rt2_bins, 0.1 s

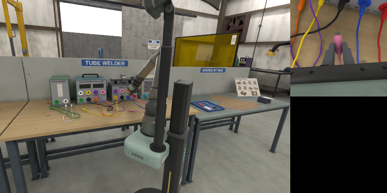R 467 -352 115, 54 -16 -82, -29 -96 -1, 16. Base. Camera -348 832 530, 46 -84 -28, -87 -49 5

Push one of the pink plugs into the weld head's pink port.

0 137 125 129 129 127 114 255 128 128 128
